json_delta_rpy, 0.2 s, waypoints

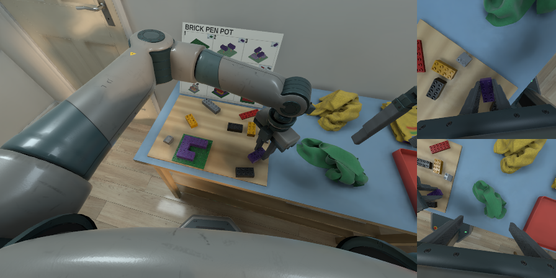R 369 -420 236, 0 0 -100, 0 -100 0, 128. L 417 -170 55, 0 0 -100, -84 -54 0, 30. Camera 125 1 568, 55 4 -84, 7 -100 0

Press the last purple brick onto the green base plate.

{"right": {"position": {"x": -0.1, "y": 0.4, "z": 0.2}, "rotation": {"roll": -0.1, "pitch": -0.1, "yaw": 0.0}}, "left": {"position": {"x": 1.6, "y": 46.2, "z": 33.1}, "rotation": {"roll": 0.1, "pitch": 0.0, "yaw": 9.5}, "grip": 0.16}}
